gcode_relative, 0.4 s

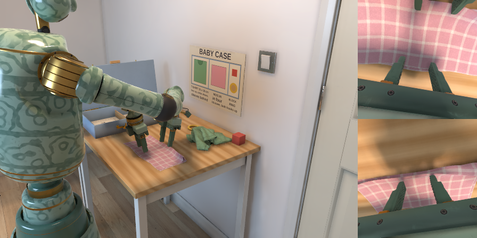R 500 -61 38, -21 0 -98, 6 -100 -1, 51. L 391 -44 37, 20 0 -98, -7 -100 -2, 49. Base. Camera -112 -1049 592, 53 77 -36, 82 -57 0

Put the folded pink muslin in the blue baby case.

T1 G91 G1 X-2.5 Y8.0 Z-8.0 A-0.5 B-0.1 C-2.4 S50.5
T2 G91 G1 X-0.3 Y-7.9 Z-9.3 A-0.6 B-0.5 C3.2 S49.5
